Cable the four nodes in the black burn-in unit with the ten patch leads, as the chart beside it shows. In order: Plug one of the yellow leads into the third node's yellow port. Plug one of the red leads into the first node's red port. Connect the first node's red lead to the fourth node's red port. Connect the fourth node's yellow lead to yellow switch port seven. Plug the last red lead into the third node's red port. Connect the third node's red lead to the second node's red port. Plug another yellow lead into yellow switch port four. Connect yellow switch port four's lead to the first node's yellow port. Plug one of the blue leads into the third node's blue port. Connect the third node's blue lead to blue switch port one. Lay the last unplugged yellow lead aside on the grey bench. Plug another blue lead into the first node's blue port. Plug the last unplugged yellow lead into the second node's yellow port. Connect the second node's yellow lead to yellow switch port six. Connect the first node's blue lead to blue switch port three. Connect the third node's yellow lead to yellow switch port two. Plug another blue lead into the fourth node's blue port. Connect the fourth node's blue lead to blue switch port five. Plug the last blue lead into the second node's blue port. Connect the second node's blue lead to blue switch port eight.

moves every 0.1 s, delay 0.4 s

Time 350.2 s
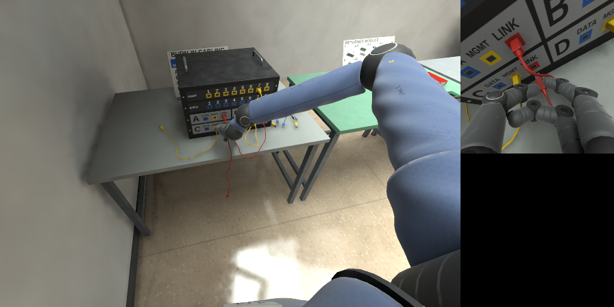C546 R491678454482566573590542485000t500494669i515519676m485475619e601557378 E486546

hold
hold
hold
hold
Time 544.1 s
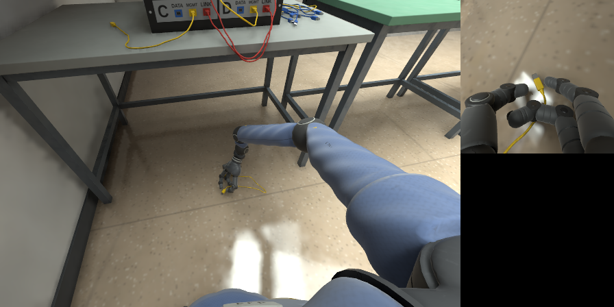C546 R492750412466583456447522582003t500473669i515522678m485475619e567611374 E486546

R499500500508500493500
R500503499505500496500
R500506500
R500507500
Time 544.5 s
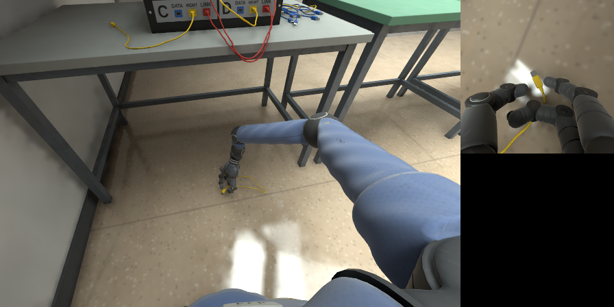C546 R492749413475591468449516584003t500473669i515521678m485475619e575607375 E486546

R500506500
R500503500
Ri500501501
Ri500503502
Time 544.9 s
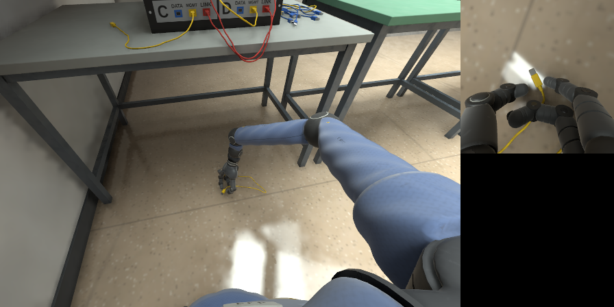C546 R492751413479594473449513585003t500473669i515521678m485475619e576607375 E486546

Ri500504503
R501501498
R501495498i500505503
R501490498i500507503
R500490499497501502500
R500493499493502505500i500499499
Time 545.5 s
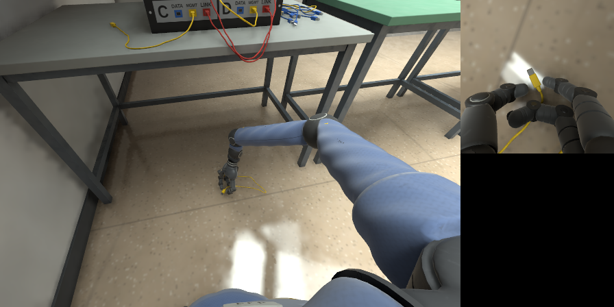C546 R492753413479594473449513585002t500473669i515519677m485475619e575608375 E486546

R501497499491502507500i500497498
R500498499491502508500i500496498
R500499498491502508500
R500500498490502508500
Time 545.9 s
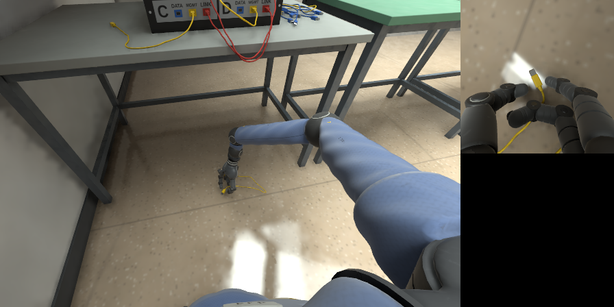C546 R492750413478593472450514585005t500473669i515525680m485475619e577607375 E486546

R500500499490502508500
R501500499491503507500
R500501498492502507500
R501502498493502506500
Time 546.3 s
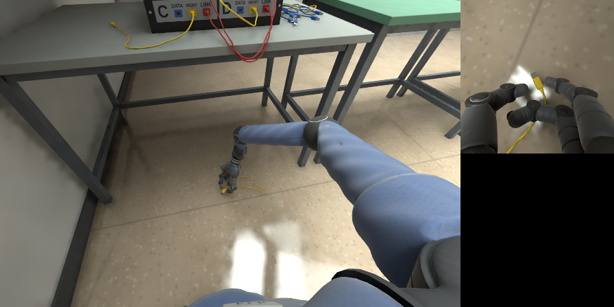C546 R492749412467586461451519585003t500473669i515521678m485475619e575610373 E486546

R500503499496501504500
R500505500
R500507499e484506498
R500507498e486506498
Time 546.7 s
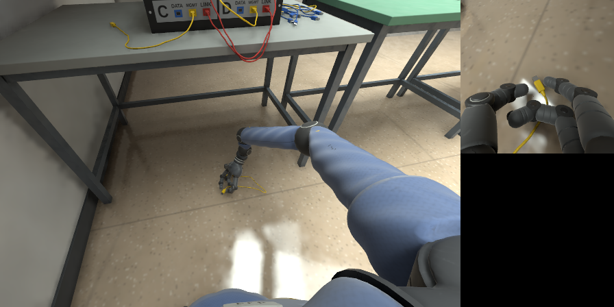C546 R492750411457576452451525583003t500473669i515521678m485475619e568615372 E486546

R500503499e490505499
R500500499e494504499
Re495503500
hold
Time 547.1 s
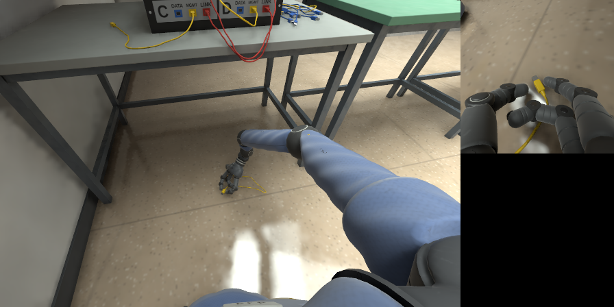C546 R492752411453572449451527583003t500473669i515521678m485475619e562618371 E486546

hold
R500500499i500501501
hold
Ri500502501
Ri500503501
R501500498499500499500i500504501
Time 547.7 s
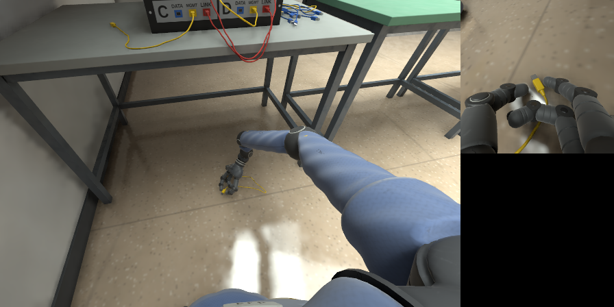C546 R492753411453572449451526583003t500473669i515520678m485475619e561618371 E486546

Ri500505501
R500501499i500505502
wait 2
R501499498i500507503
hold
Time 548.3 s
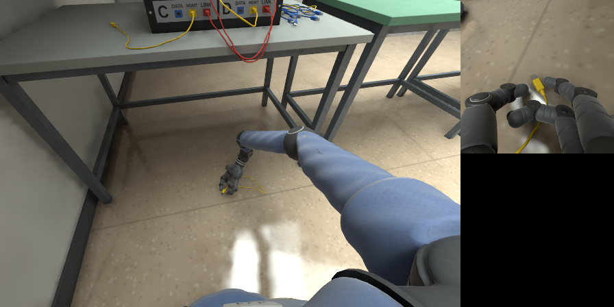C546 R492753411453572449451527583003t500473669i515520678m485475619e560618371 E486546

R500499499i500507503
hold
Ri500507501
Ri500507501
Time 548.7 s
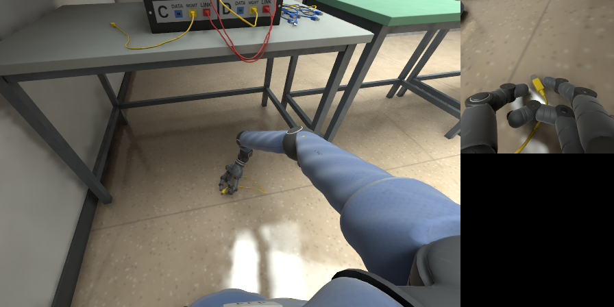C546 R492753411453572449451527583003t500473669i515520678m485475619e559618371 E486546

Rt500512499i500506500
Rt500517499i500501500
Rt500517499i500482493
Rt500517497
Rt500517495
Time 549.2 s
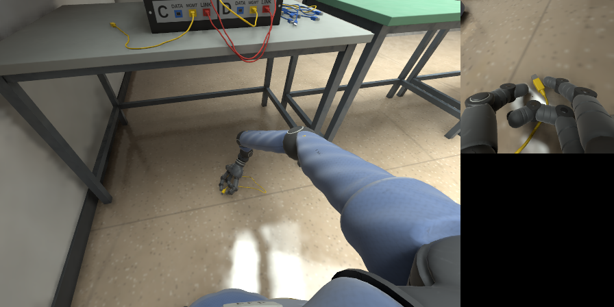C546 R492753411454572449451527583003t500473669i515521678m485475619e559618371 E486546

Rt500522489
Rt500520489i500486494
Rt500517490i500482493
R500499499
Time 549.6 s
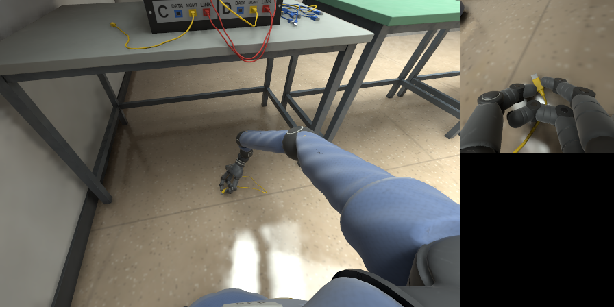C546 R492754411454572449451528583000t500488669i515515676m485475619e559618371 E486546

Ri500480492
hold
hold
R500489499
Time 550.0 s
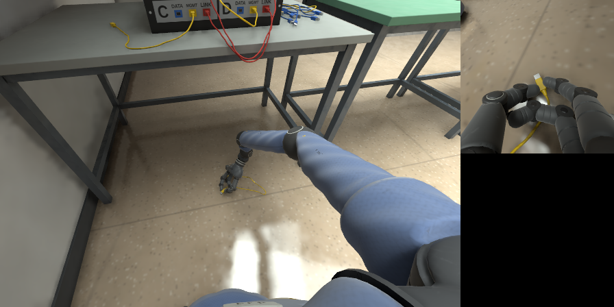C546 R492753411454572449451528583000t500493669i515519677m485475619e559618371 E486546

R500476499501499500500
R500461500504496501500
R500453500508492503500e542469510
R500458500511487505500e535468507
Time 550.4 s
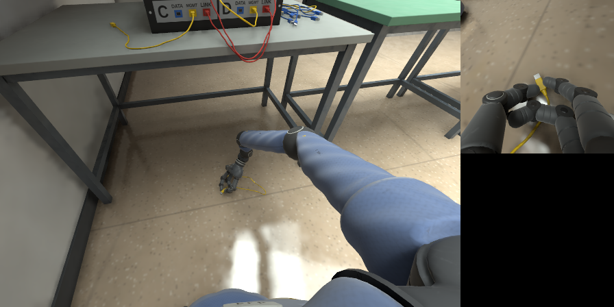C546 R492753411454572449451528583000t500493669i515519677m485475619e560618371 E486546

R500469499514484507500e526473507
R499478499515482507500e517477506
R500480499514481507500e512481504
R499480499514480507500e510481504
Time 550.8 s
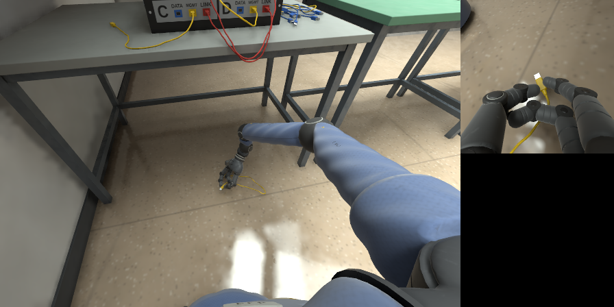C546 R492740411456575451446522581000t500494669i515519677m485475619e575609374 E486546

R500482499514480506500e509480503
R500483500515480506500e508479504
R499485500514481505500
R499485499514481505500
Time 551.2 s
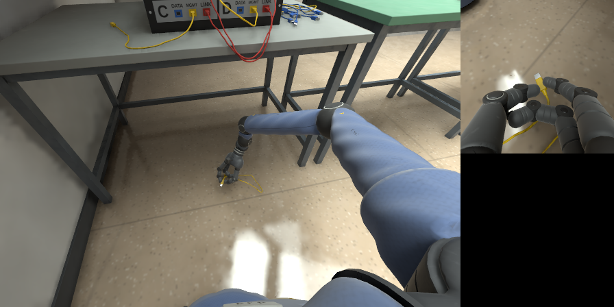C546 R491730411460580456426499567000t500494669i515519677m485475619e585597376 E486546

R500485499515480505500
R500486499515480505500
R499486499514480505500
R500485499513480505500e506481502
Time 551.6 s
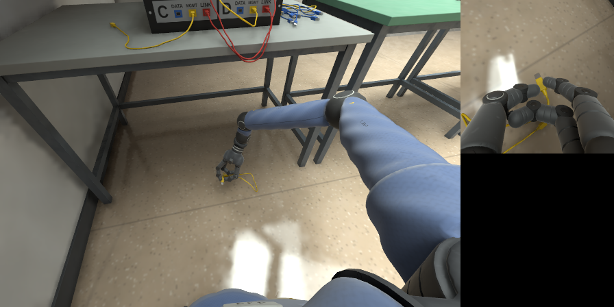C546 R491723411464586463411480540000t500494669i515519677m485475619e589588378 E486546

R500485499513480505500
R500485499513479504500
R500486499513479503500
R499484500514479503500
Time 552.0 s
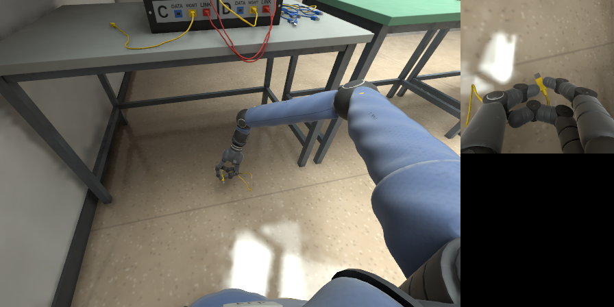C546 R491718411467590472406468507000t500494669i515519677m485475619e594580378 E486546

R500485499514479503500e504481501
R500486498513480503500
R500485498513480503500
R501486497513479502500
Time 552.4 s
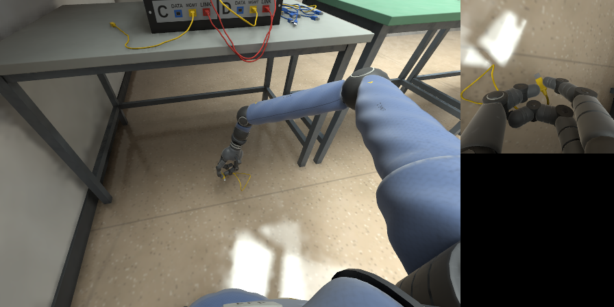C546 R491712411469593480411464471000t500494669i515519677m485475619e596571379 E486546

R501486496513479502500
R502487495513479501500e505485499
R504487494513478500500e506482500
R504488492513478499500
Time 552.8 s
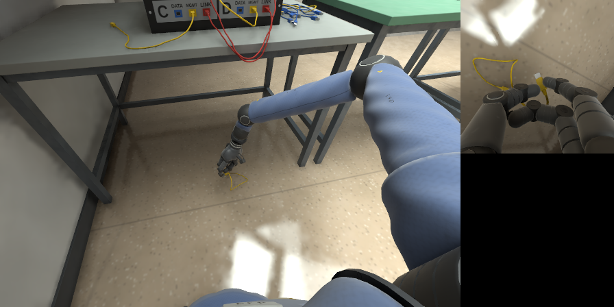C546 R492707410469594489427469439000t500494669i515519677m485475619e599563379 E486546

R505489491513479499500e514500495
R505488491512479499500e516501495
R505490490512479498500e514503495
R504489491512478497500e514504495
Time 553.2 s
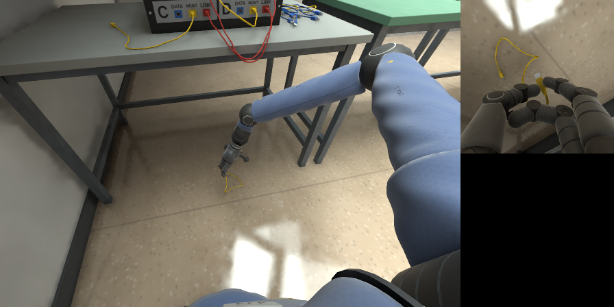C546 R493702409470595498451482415000t500494669i515519677m485475619e602555378 E486546

R506490491512479496500
R505489491512479496500
R505489490513479496500
R505487491513479495500
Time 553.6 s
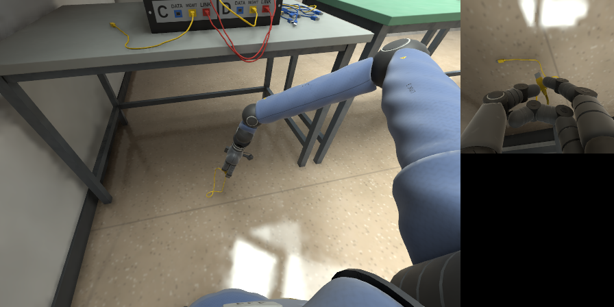C546 R495697405470595506481500402000t500494669i515519677m485475619e608554376 E486546

R505487491512479494500
R504485491511479494500e512501494
R505484490511479494500
R505482490512479493500
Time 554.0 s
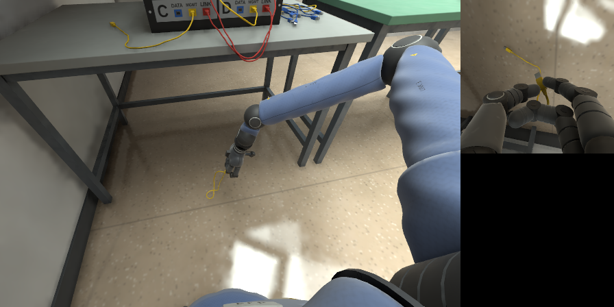C546 R497693402472595514513518403000t500494669i515519677m485475619e611551375 E486546

R504480490513479492500e506494497
R505482490512480492500e511503495
R506482491511479492500
R504482491511480491500
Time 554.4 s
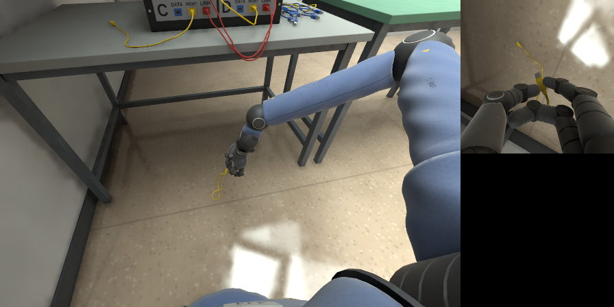C546 R499687398474594522544532416000t500494669i515519677m485475619e615548373 E486546

R504482491511480490500
R504484491512480490500
R505484491512481489500e501496499
R505485490512482490500e506506498
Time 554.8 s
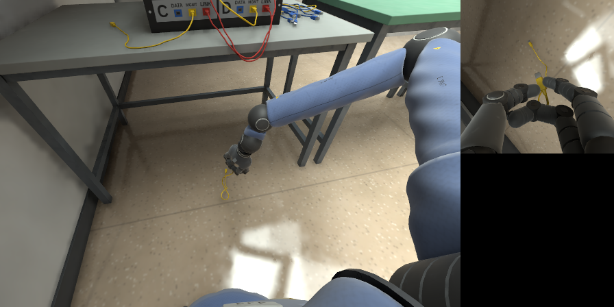C546 R502680394476592531571539441000t500494669i515519677m485475619e618546371 E486546

R504486491513482490500e507507497
R503490493513482490500e502502499
R502492495513483490500
R500495497510488491500
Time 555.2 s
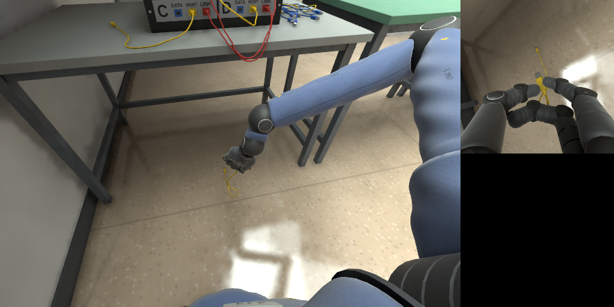C546 R504674391478589539588536468000t500494669i515519677m485475619e618542371 E486546

R500498498507492493500
R499499499504496495500
hold
hold
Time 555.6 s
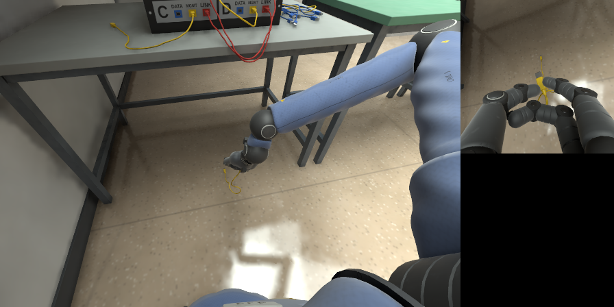C546 R505669388478584551597524503000t500494669i515519677m485475619e619543371 E486546

R500499499
hold
hold
hold
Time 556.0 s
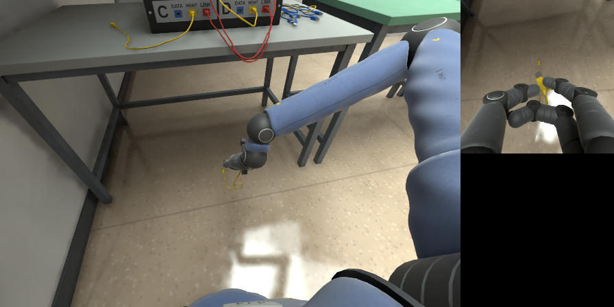C546 R505669388480582555598516511000t500494669i515519677m485475619e615542373 E486546

R499499499
hold
hold
hold
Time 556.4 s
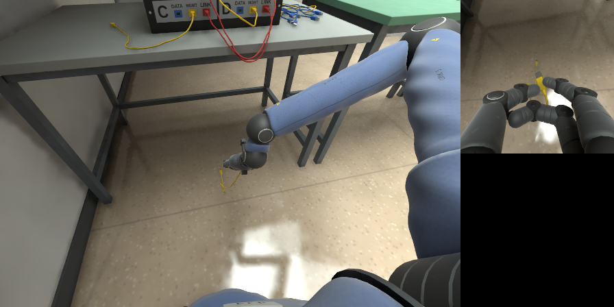C546 R506669388481582555598516511000t500494669i515519677m485475619e614542373 E486546

hold
R500497499
R500495499
R499491500e504494498
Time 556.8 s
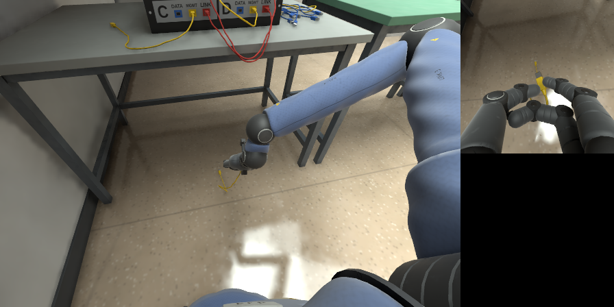C546 R505669388481582555598516511000t500494669i515519677m485475619e614542373 E486546

R499487500e503489498
R499484500e502487499
R500483499e503486499
R500478499e504481498
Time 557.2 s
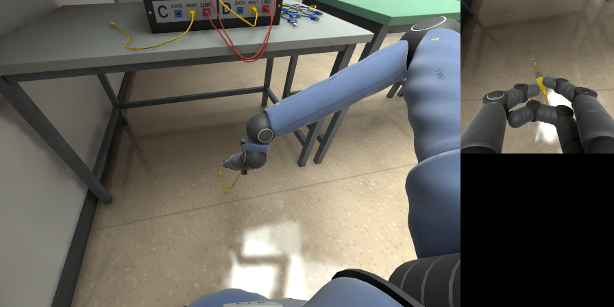C546 R505668388480582554598516511000t500494669i515519677m485475619e614542373 E486546

R500475499e504477498
R499474499e503477498
R499470499e503475498
R499470499e503475498
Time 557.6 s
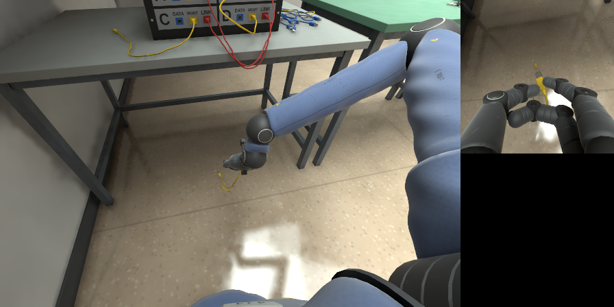C546 R505669388481582554598516511000t500494669i515519677m485475619e614542373 E486546

R500473499e503477498
R500476500e503479498
R499479500e503482498
R499479500e503482499
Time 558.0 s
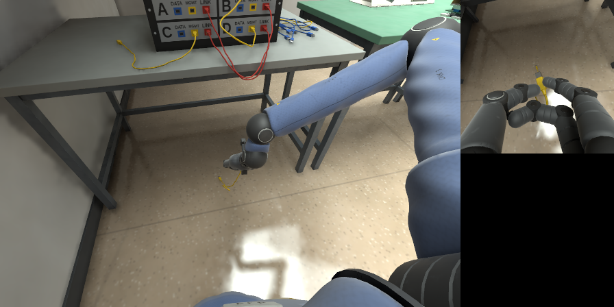C546 R505668388480582554598516511000t500494669i515519677m485475619e614542372 E486546

R499476499e503480499
R500476499e504479498
R500476499e504479498
R499475499e504478498
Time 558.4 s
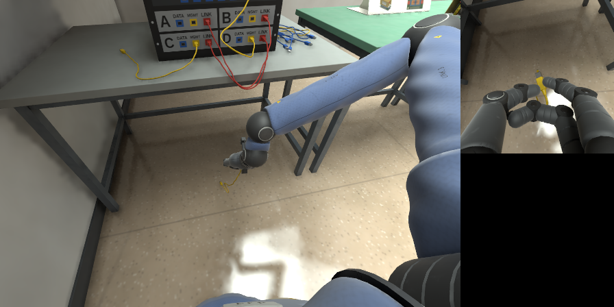C546 R505667388480582554598516511000t500494669i515519677m485475619e614541372 E486546

R499475499e503478498
R499477499e503479498
R500476499e504480498
R500475499e504479498
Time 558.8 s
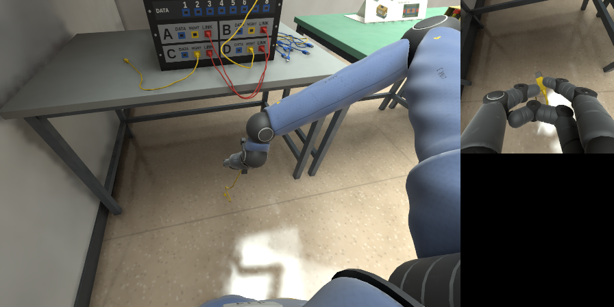C546 R505668388480582554598516511000t500494669i515519677m485475619e614540372 E486546

R499474499e504478498
R499476500e504479498
R499476500e504479498
R499476499e504479498
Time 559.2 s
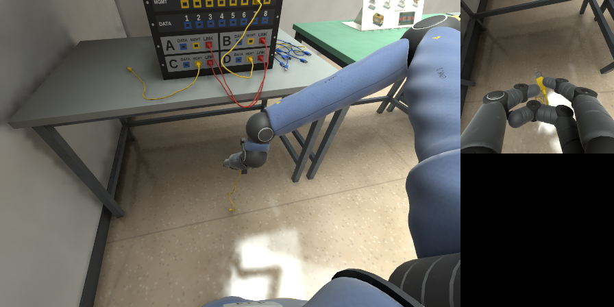C546 R505667388480582554598516511000t500494669i515519677m485475619e614541372 E486546

R499475498e504478498
R500475499e504478498
R500476499e504479498
R499475499e504478498
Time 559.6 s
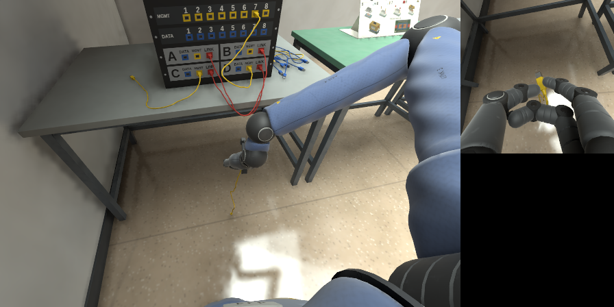C546 R505667388480582554598516511000t500494669i515519677m485475619e614540372 E486546

R499475499e504478498
R499475499e504478498
R499475499e504479498
R499475499e504479498
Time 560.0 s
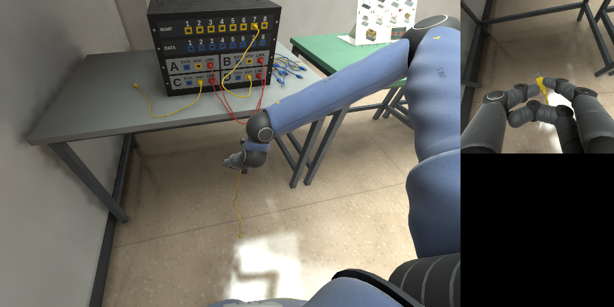C546 R505668388480582554598516511000t500494669i515519677m485475619e614541372 E486546

R499475499e505478498
R499476499e504479498
R499476499e504479498
R499476499e505479498
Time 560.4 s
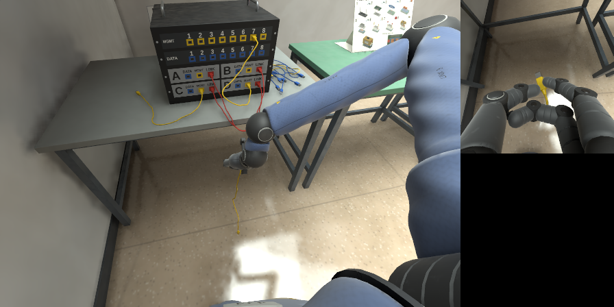C546 R505667388480582554598516511000t500494669i515519677m485475619e614541372 E486546

R500476499e505479498
R500478499e505480498
R499482498e504483498
R499485498e504488498
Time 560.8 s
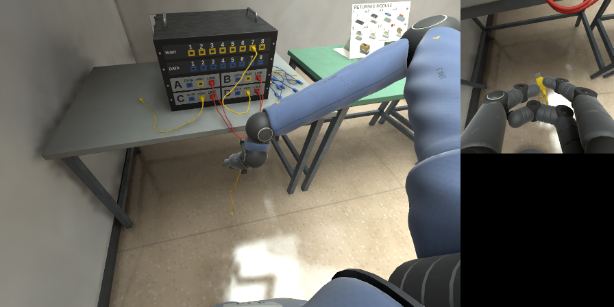C546 R505667388480582554598516511000t500494669i515519677m485475619e614540372 E486546

R499488499e504492498
R499491499e505496497
Re504498498
hold
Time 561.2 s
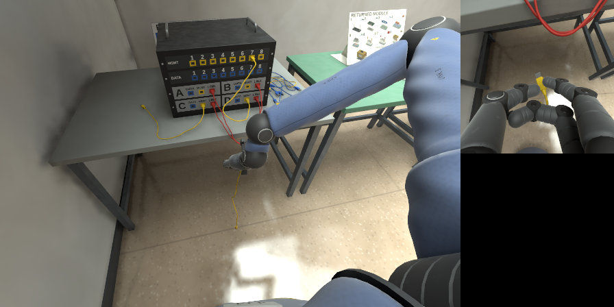C546 R505669388480582554598516511000t500494669i515519677m485475619e614542372 E486546

hold
hold
hold
hold
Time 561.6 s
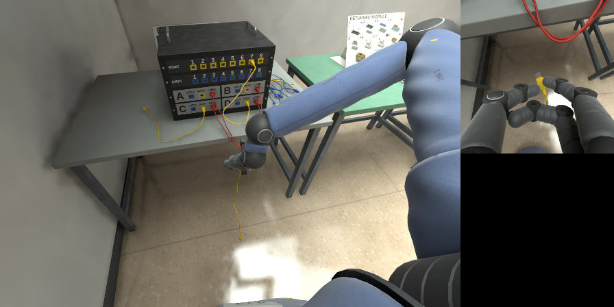C546 R505669388480582554598516511000t500494669i515519677m485475619e614543372 E486546

hold
hold
hold
hold
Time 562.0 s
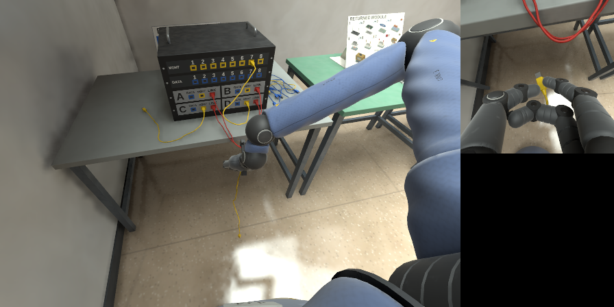C546 R505669388480582554598516511000t500494669i515519677m485475619e614543372 E486546

hold
R500493499499500502500
R500487499499501504500
R500480499
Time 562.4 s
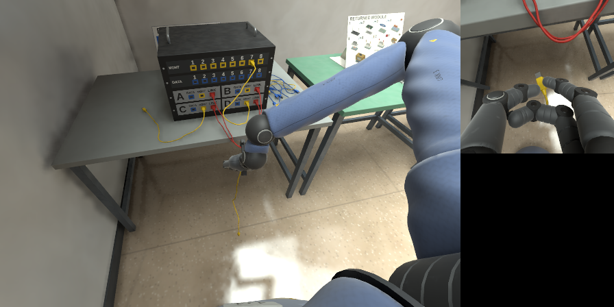C546 R505669388480582554598516511000t500494669i515519677m485475619e614543373 E486546

R499476499e506485495
R499473499e504480495
R499472498499500501500e506481494
R499469499499502504500
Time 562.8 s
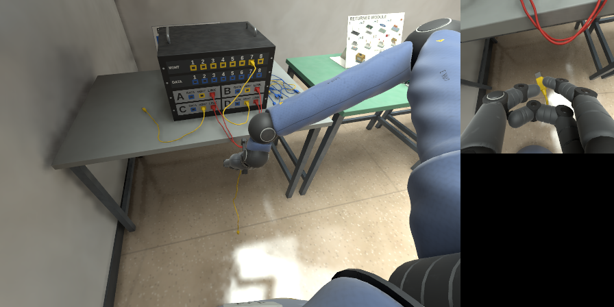C546 R505668388479582554598518510000t500494669i515519677m485475619e617542371 E486546

R500466500498503508500
R501462499497504510500
R501457499497504511500e536490474
R500452499498504511500e535485472
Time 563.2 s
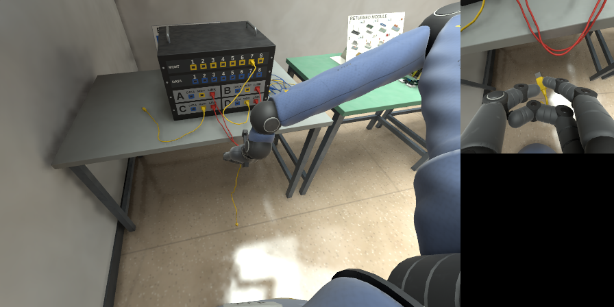C546 R505656388477581554597521510000t500494669i515519677m485475619e619534369 E486546

R500448499498504510500
R500445499497504510500
R500446499497505510500
R500447499498504509500e523485474
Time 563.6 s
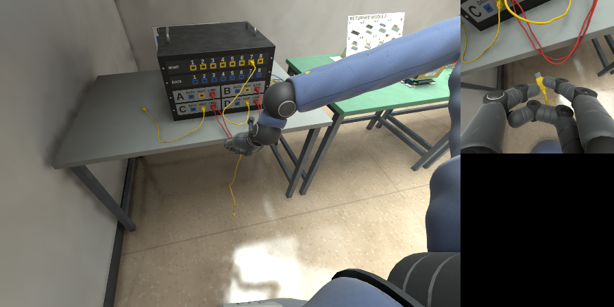C546 R505641388470580552594534503000t500494669i515519677m485475619e631529360 E486546

R499446500499503507500
R500449503500503506500
R501455507501502504500
R501464511501501502500e510492487
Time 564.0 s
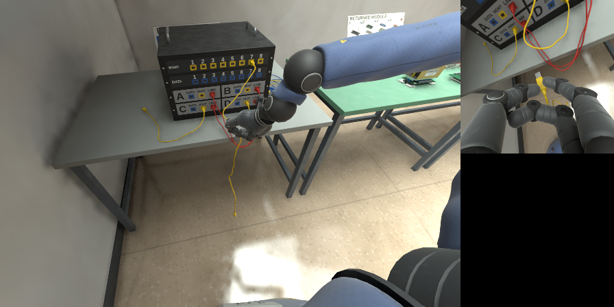C546 R505619388461576552588547496000t500494669i515519677m485475619e643521350 E486546

R499470514501501501500e503491492
R495474518500502498500e493486501
R492476522498502495500e481479508
R490477526498502490500e469469514
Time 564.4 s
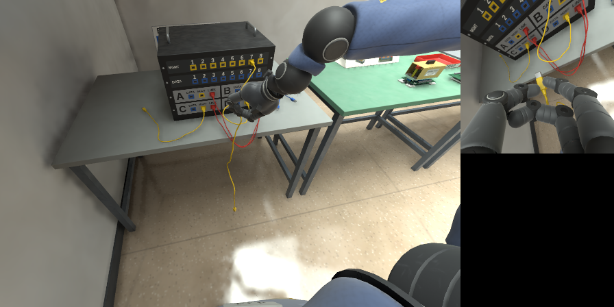C546 R506597390457573553583555492000t500494669i515519677m485475619e649515342 E486546

R492480527499502487500e463468516
R493485529500502491500e472481513
R495491531e487496508
R496498532501501499500
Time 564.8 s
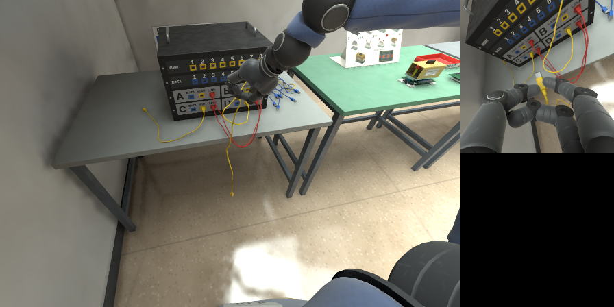C546 R504587398460574553584553490000t500494669i515519677m485475619e644507342 E486546

R494502532
R490505533
R489506535e488508513
R490505535e488507512
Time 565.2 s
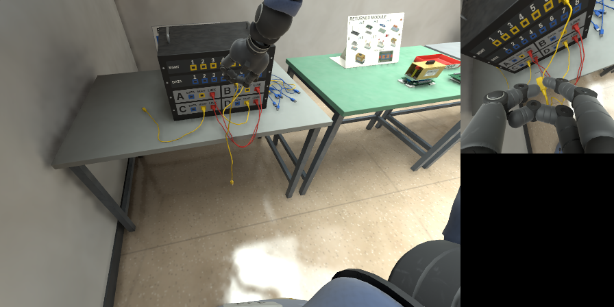C546 R502581411470579553590542487000t500494669i515519677m485475619e633498347 E486546

R490505533e488508512
R492506529e489509511
R493505526
R494503520
